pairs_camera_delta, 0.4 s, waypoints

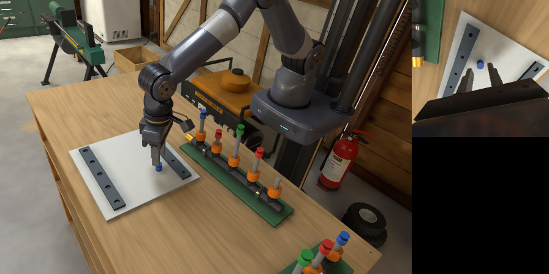R -129 53 771, -9 79 61, -17 59 -79, 35. Base. Camera 577, 10 -79 -60

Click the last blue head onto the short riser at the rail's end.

position x=-2 y=+28 z=+21 | base forward=+0 left=+0 turn_left=+0.0
